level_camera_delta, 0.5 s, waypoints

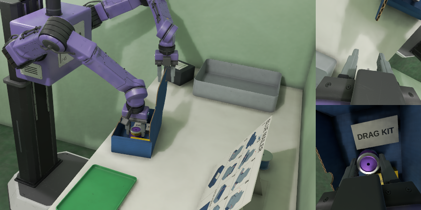R -28 879 1279, 4 98 20, 98 0 -18, 49. L 85 754 1506, 5 100 -1, -100 5 0, 44. Base. Camera 1670, 3 51 86, 100 -7 0

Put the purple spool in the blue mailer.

R500487500500500500514 L506494464502516505500 B500500500
